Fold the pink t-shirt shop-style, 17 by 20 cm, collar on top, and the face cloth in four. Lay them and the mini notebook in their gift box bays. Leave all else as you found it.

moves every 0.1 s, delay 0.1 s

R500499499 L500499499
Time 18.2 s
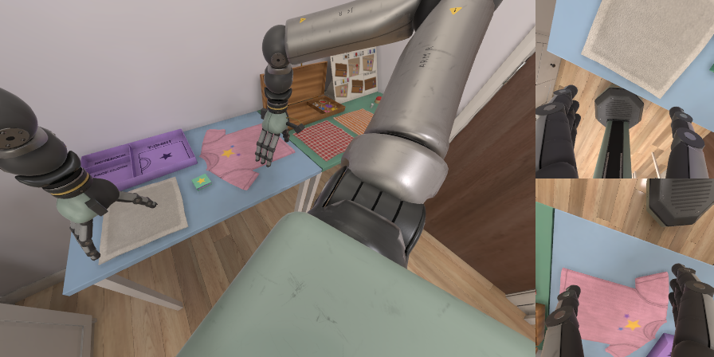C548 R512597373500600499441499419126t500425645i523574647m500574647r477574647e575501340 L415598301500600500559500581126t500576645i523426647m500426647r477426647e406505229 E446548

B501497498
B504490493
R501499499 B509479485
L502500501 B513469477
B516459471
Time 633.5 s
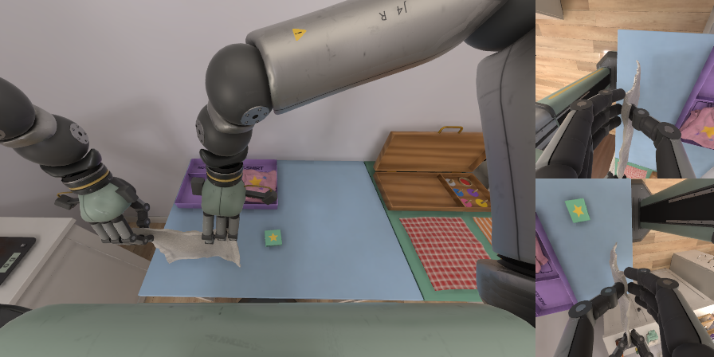C552 R481592288486596478500477403000t500492644i523508647m500510645r477521647e566500307 L432597288514596477503523597001t500509644i523492647m500490645r477489647e366521257 E500552

hold
hold
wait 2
R501499499
R501500501 L501500501
R501502505 L501502505
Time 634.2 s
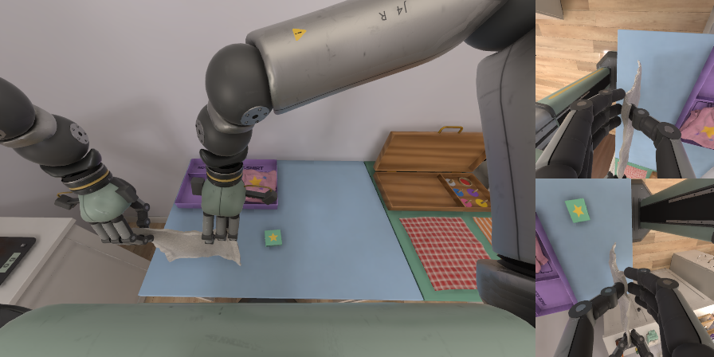C552 R481592288486596478500477403000t500492644i523508647m500510645r477521647e566500307 L432597288514596477503523597001t500509644i523492647m500490645r477489647e366521257 E500552

R501504511 L501504510
R502506515 L501506515
R502508517 L502508518
R501510519 L502509519
R501511519 L501510519
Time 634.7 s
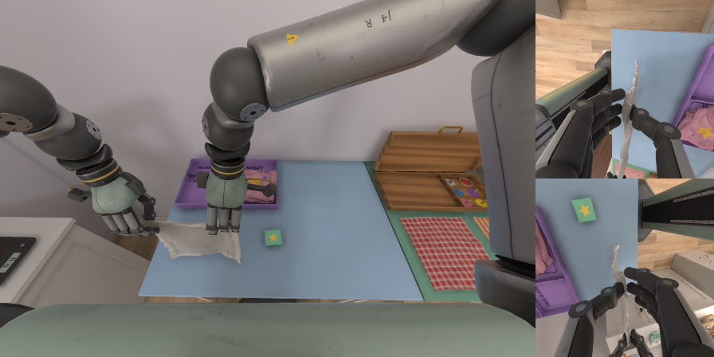C552 R481595296486596477500477403000t500492644i523508647m500510645r477521647e565503308 L432600296514596476503523597001t500509644i523492647m500490645r477489647e369518264 E500552

R501512519 L501512519501500500500e508495515
R501513518 L501513518
R502515517 L502514517
R502516517 L502515518
R501516518 L501515518
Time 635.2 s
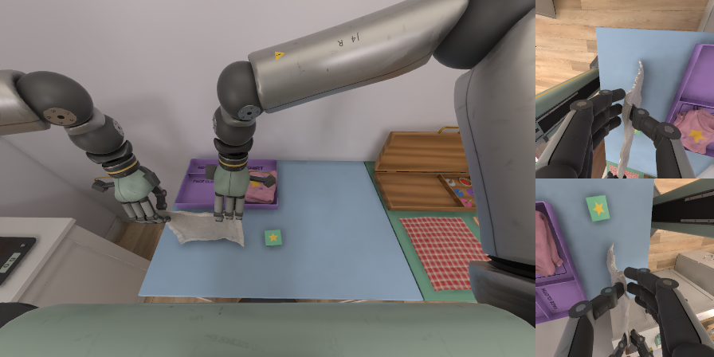C552 R481602305486596477501477403000t500492644i523508647m500510645r477521647e564507310 L432607305514596477503523597001t500509644i523492647m500490645r477489647e373517270 E500552

R501516517501500500500 L501515517501500500500
R501515516502500500500e492506502 L501515516502500500500
R501515516503501500500e492506502 L501516515503500500500
R501515516503501500500e493508503 L501516516503500500500e505510513
R501517516502500500500e493510504 L501515516503500500500e504512514
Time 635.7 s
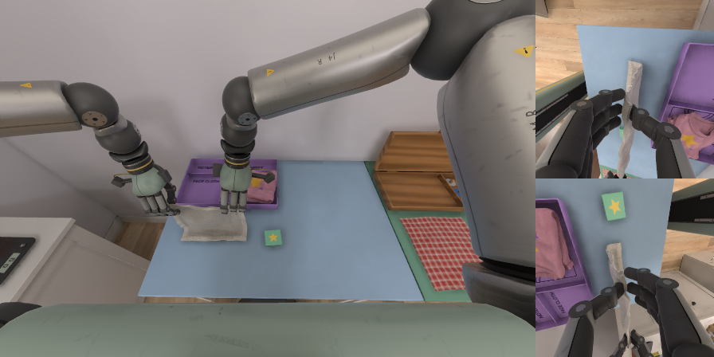C552 R481612316486597480500480402000t500492644i523508647m500510645r477521647e560511312 L432617316514597479503521598001t500509644i523492647m500490645r477489647e377520279 E500552

R502517517502500500500 L502516516
R502517516503500500500 L502516516503500500500
R501517515 L502516515503499500500e504513511
R501516514503500500500 L501515514503499500500e504516511
R501515512 L501515513
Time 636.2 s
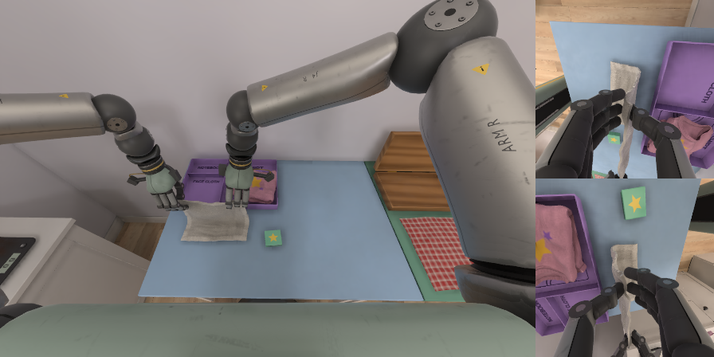C552 R482621325486598483500483401000t500492644i523508647m500510645r477521647e557517314 L433626325514598483502517599001t500509644i523492647m500490645r477489647e379526285 E500552

R501512510502501500500 L501512511502500500500
R501509509502501501500 L501509508502500500500
R502506505 L501506505e502508505
Le499507502
hold
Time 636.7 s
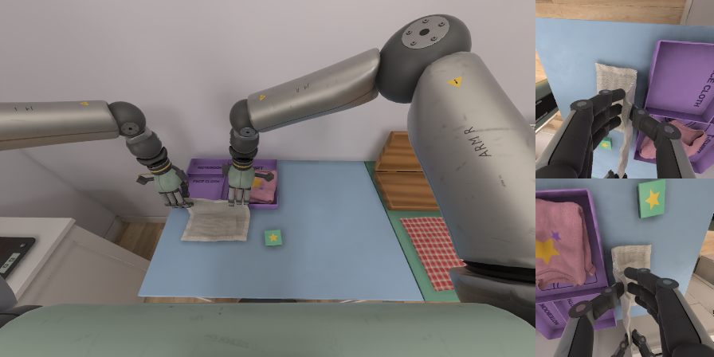C552 R482627330486598486500486401000t500492644i523508647m500510645r477521647e556520315 L433632330514598485502515599001t500509644i523492647m500490645r477489647e380530288 E500552

hold
hold
hold
hold
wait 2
R501502499501500500500 L501502499502500500500
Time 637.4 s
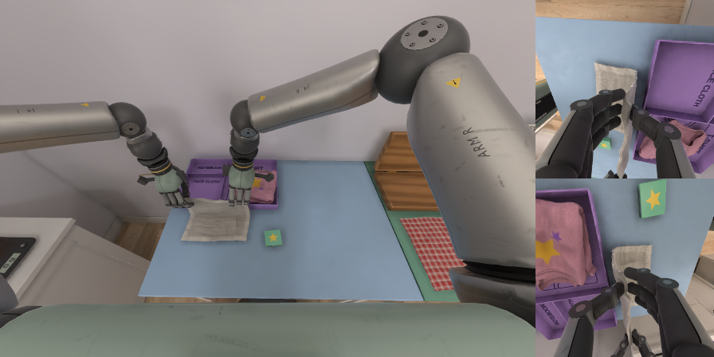C552 R482627330486598486500486401000t500492644i523508647m500510645r477521647e556520315 L433632330514598486502514599001t500509644i523492647m500490645r477489647e380530288 E500552

R501506498503500500500 L501506499504500500500
R500510497505500500500 L501510498505500500500
R500512496506500500500 L501511497506499500500
R500513494508501500500 L500512495507499500500e491513491
R500512492509501500500 L500511494509500500500e488516487
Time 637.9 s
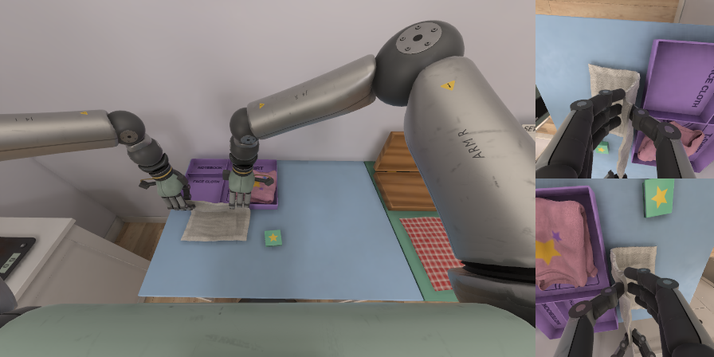C552 R481632329486599494499494400000t500492644i523508647m500510645r477521647e555522316 L433637330514599494501506600001t500509644i523492647m500490645r477489647e376534284 E500552

R500509487509501500500 L500509491510499500500e486514483
R500508484510501500500 L500507488510499500500
R501508483510500500500 L500507486510499500500
R501509483509500500500 L501507486509499500500e488515480
R500510484508501500500e486502498 L501508487508500500500
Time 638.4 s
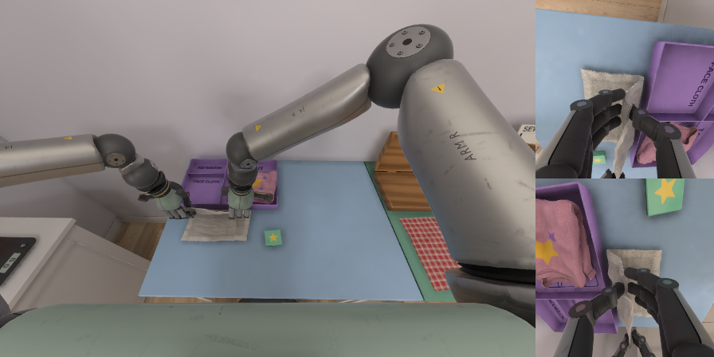C552 R481638323486598511498511401000t500491644i523508647m500509645r477521647e552522316 L432642325514598511500488599001t500509644i523492647m500490645r477489647e369541274 E500552

R500510485507501500500 L501508488507500500500e490513482
R500510486507500500500 L500508489507500500500
R500512486506500500500 L500509489506499500500
R501512487506501499500 L501509489506499500500
R501512488506501499500e485515500 L501509489506500500500
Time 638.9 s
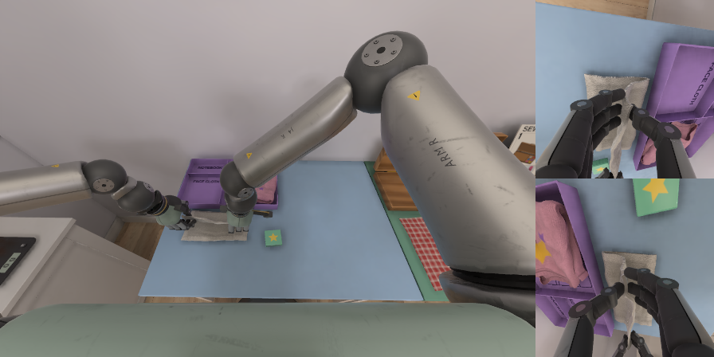C552 R481644316486596524497524403000t500491644i523508647m500509645r477521647e543525315 L432647319514596524499476597001t500509644i523492647m500490645r477489647e365547265 E500552

R501512488505500499500e491523503 L500509490505500501500
R501513489504500499500e494526504 L501509491504499501500
R501513491503501498500e492524502 L501509493504499501500e498508493
R501511493503501498500e491520500 L501509493503500501500e498509493
R501509494503500499500e494517500 L501507494503500501500e499506495
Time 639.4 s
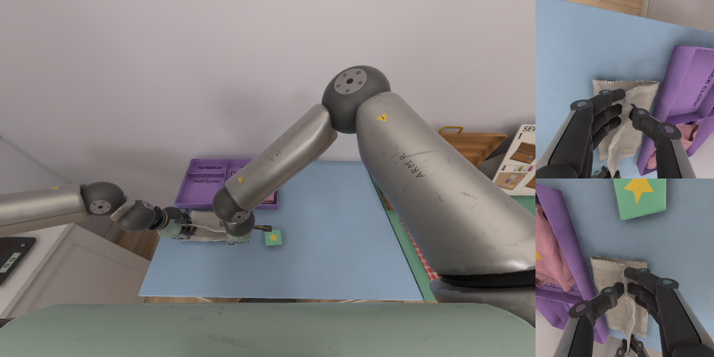C552 R481651311489594531497531405000t500491644i523508647m500509645r477521647e538536316 L432652315512594532499468595001t500509644i523492647m500490645r477489647e363551261 E500552

R501507494502500499500e497514501 L501504496e500503498
L501501497501500501500e500501500
R502500499501500500500 Le499501500
hold
hold
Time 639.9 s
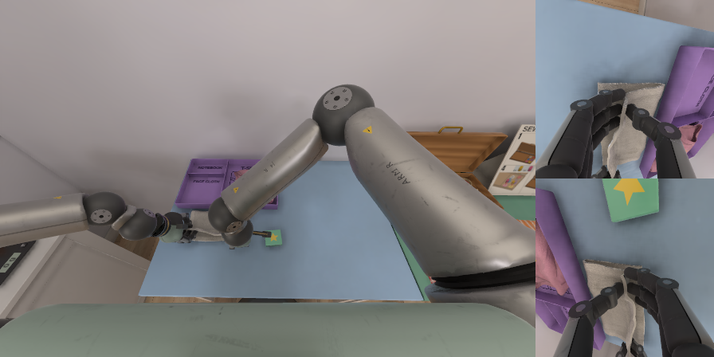C552 R481653310490593534497534406000t500491644i523508647m500509645r477521647e537540316 L432654314511593534500466594001t500509644i523492647m500490645r477489647e363552260 E500552

hold
hold
L500499500
hold
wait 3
R501501498e501506501 L501500498
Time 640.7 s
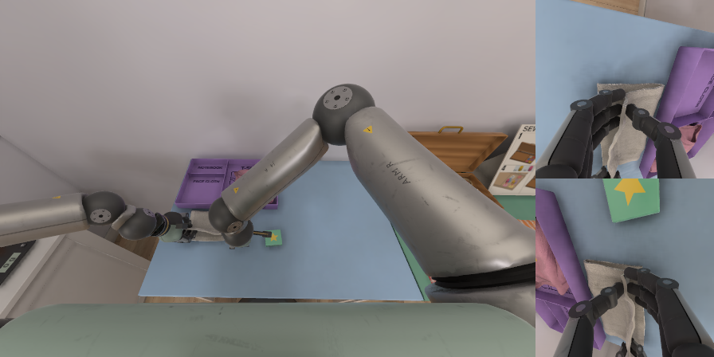C552 R481653310490593534497534406000t500491644i523508647m500509645r477521647e538540316 L432654314511593534499466594001t500509644i523492647m500490645r477489647e363552260 E500552

R501502496e503512502 L500501497
R501503496e503513502 L500501496
R501502496e503512502 L500501496
Re502507501
hold
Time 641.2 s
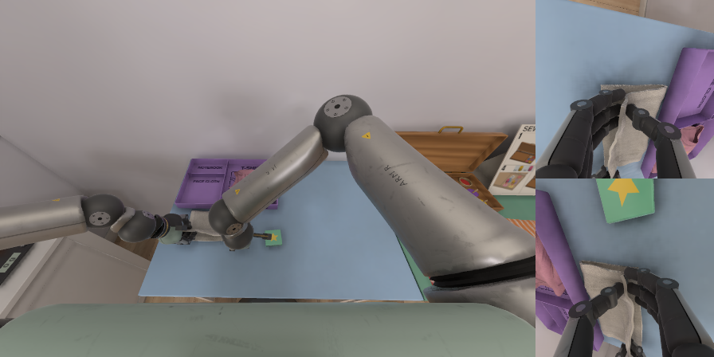C552 R481655308490593534497534406000t500491644i523508647m500509645r477521647e539545317 L431655313511593534499466594001t500509644i523492647m500490645r477489647e363552259 E500552

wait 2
R501499498t500491501i500507500m500506503r500493500 L501498498t500507501i500495500m500495502r500498500
Rt500485501i500510500m500512503r500497500 L501498497t500512501i500491500m500491502r500494500
R501498497t500480500i500513499m500517502r500501500 L501498497t500517500i500488500m500485502r500491500
R501498497i500513500m500515501r500507500 L501498497t500516500i500487500m500486501r500489500
R501499497t500488500i500513500m500511500r500511500 L501498496t500512500i500488500m500488500r500488500
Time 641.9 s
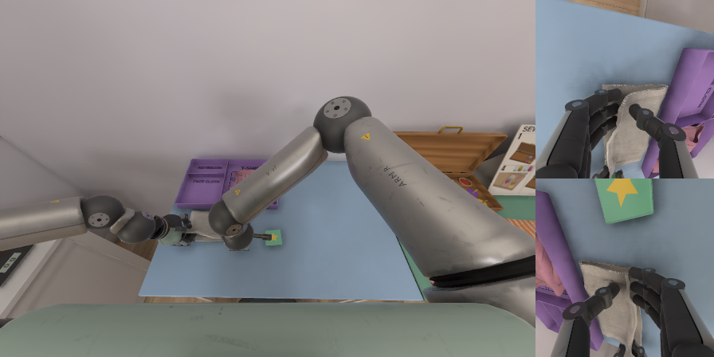C552 R481654308490593534497534406026t500478645i523518647m500521647r477519647e539545317 L431655312511593534499466594021t500520645i523483647m500481647r477483647e363552258 E500552

R501499497 L501498496t500508500i500490500m500492500r500490500
R501498496t500497500 L501498496
L501498497m500498500
hold
hold
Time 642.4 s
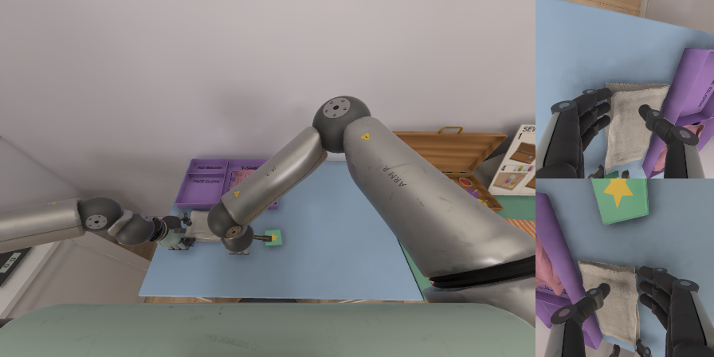C552 R481654307490593534497534406042t500470645i523529647m500529647r477529647e539545317 L431654311511593534499466594041t500530645i523472647m500471647r477472647e362552257 E500552

R501497491t500498500i500501500m500501499r500501500 L501497491t500502500i500498500m500499500r500498500
R501494483t500497500i500503500m500503499r500503500 L500494484500499500500t500503500i500497500m500497500r500497500
R501490486499500500500t500497500 L500491486498495500500t500503500i500497500r500497500
R502486493497500500500m500502500 L499488494496491499500
R506483499496500500500 L500485502495488498500
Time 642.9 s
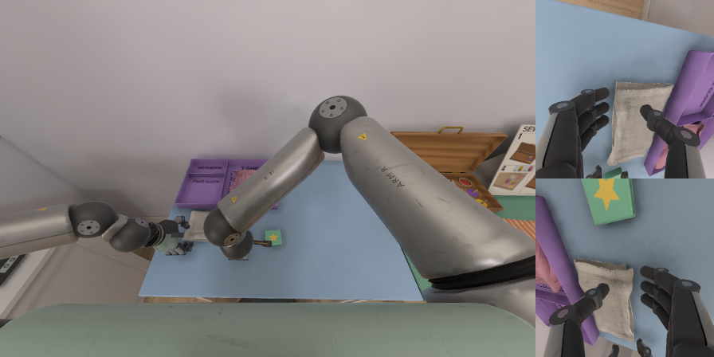C552 R481651302490594533498533406046t500468645i523531647m500531646r477531647e538543317 L431652306510594533495468595046t500532645i523469647m500469647r477469647e362551255 E500552

R509480500495500500500 L499483504494486498500
R512479499495500500500 L497482505494485498500
R513478499495500500500 L496484504494485498500
R514480499495500500500 L497488504494485498500
R515482499495500501500 L498491505494484498500
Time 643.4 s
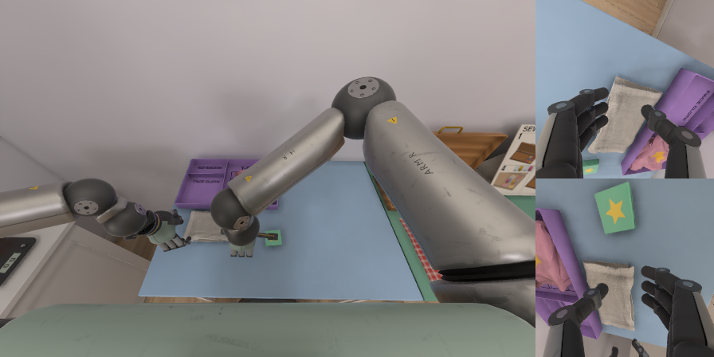C552 R486641302490596524497524403047t500467645i523532647m500532646r477532647e550536319 L429644308507597525468479592047t500533645i523468647m500468647r477468647e363548260 E500552

R516484499496499501500e525487501 L499495505495484499500
R517486500496499501500 L500498505496484499500
R518487500497500501500 L500499504496484499500
R520487500497500501500 L500499503497484499500
R522487500497500501500 L501499503497484499500e506495514
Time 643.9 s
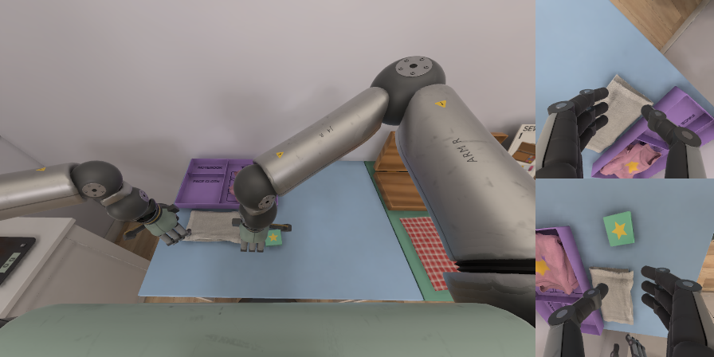C552 R494633302488598518498518402047t500467645i523532647m500532646r477532647e561531319 L428642311503598518444487582047t500533645i523468647m500468647r477468647e365546266 E500552

R523487500497500501500 L501499504497484499500
R525487500497500501500 L500499505497484499500
R526488501497500501500 L500500504497484499500
R528489501497500501500 L501499504497484500500
R529490501497499501500 L501499504497484500500
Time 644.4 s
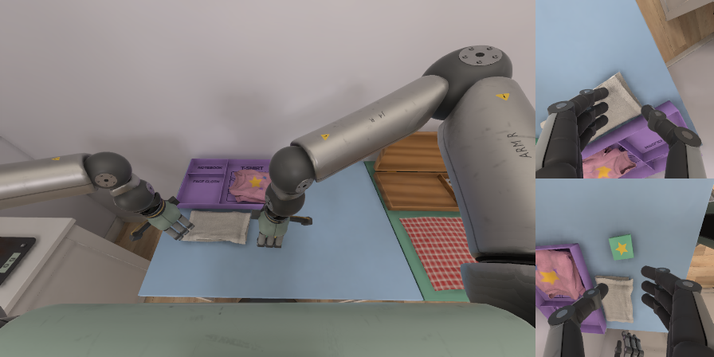C552 R508626302486598512498511401047t500467645i523532647m500532646r477532647e584527316 L428642314501599512420493560047t500533645i523468647m500468647r477468647e368545273 E500552

R531490501497499501500 L501499505497484499500
R532490502497500500500e540496484 L500499505497484499500
R533491502497500500500e541496481 L500499505497484499500
R535492501497500501500e543497476 L500500504497484499500
R537493501497500501500e544501473 L501500505497484499500
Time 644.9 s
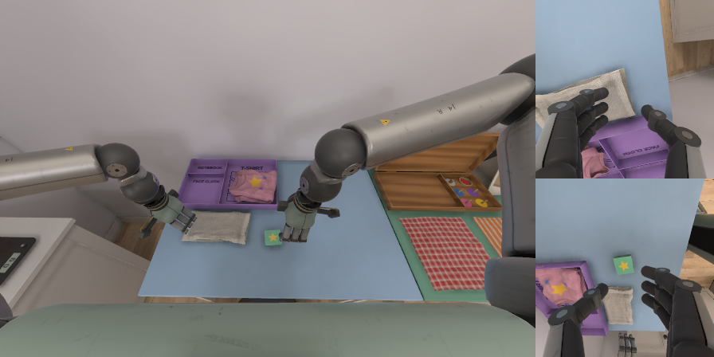C552 R524621303485599506498505400047t500467645i523532647m500532646r477532647e607525306 L427642316499600506406497533047t500533645i523468647m500468647r477468647e370544277 E500552

R538494502497500501500 L501500505497484499500
R536495502 L501500504497486499500e504497507
R532496502498500500500 L500500504498487499500
R526497501498500500500 L500499503498489500500
R520498501498500500500 L500500502498492500500
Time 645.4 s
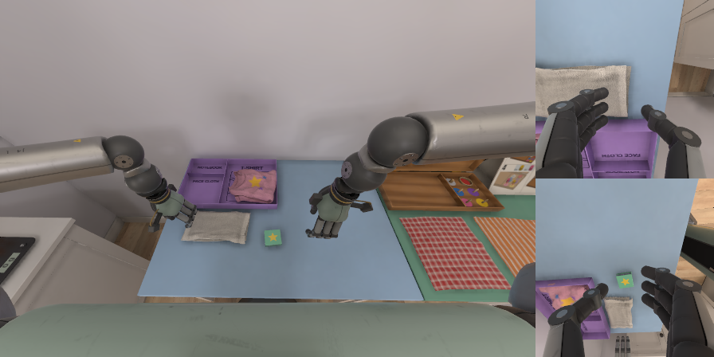C552 R541618304483599502498501400047t500467645i523532647m500532646r477532647e624527293 L427642319500600501400500509047t500533645i523468647m500468647r477468647e371543280 E500552

R511499500
L500499500
hold
hold
hold
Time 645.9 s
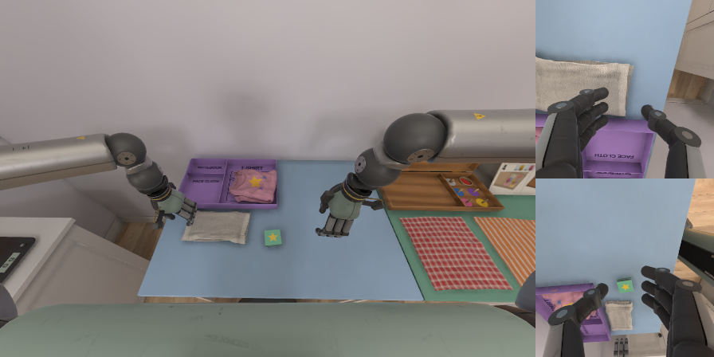C552 R547618305483599500499499400047t500467645i523532647m500532646r477532647e628528288 L427642320500600500400500501047t500533645i523468647m500468647r477468647e372543281 E500552

hold
L502503500500500499500
L504507500500500497500t500496499i500503499m500503499r500502499
L505512501500500495500t500499500i500502500m500502500r500502500
L505516501500500494500t500497500
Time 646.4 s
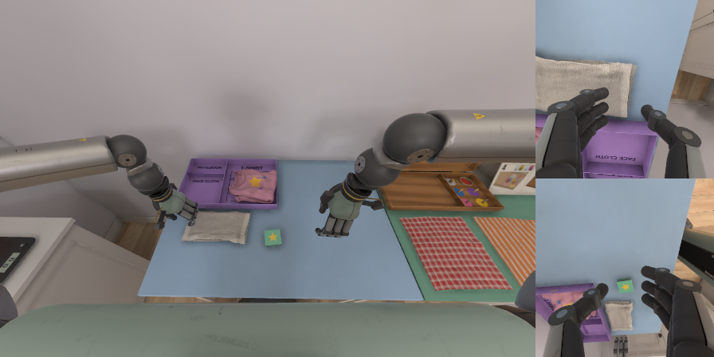C552 R547618305483599500498499400047t500467645i523532647m500532646r477532647e628528288 L429645320504600499400504501044t500532644i523470646m500470646r477470646e372545280 E500552

L504518500500500494500t500492499i500504500m500504500r500504500
L503519500501500496500t500499500i500501500m500501500r500501500
L502519500501500498500
L502518500t500503501
L501515500
